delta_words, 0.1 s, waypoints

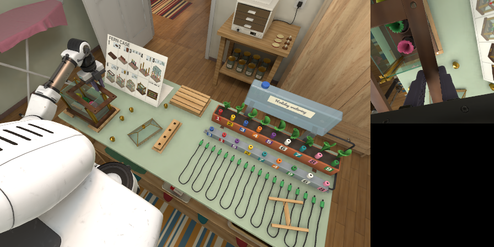R -420 706 692, 1 100 1, 60 -2 80, 23. Base. Camera 916, 1 83 56, 100 -1 0

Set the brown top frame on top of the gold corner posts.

R left 59 away 38 ccw 2 tipleft 1 close 23 B500499500
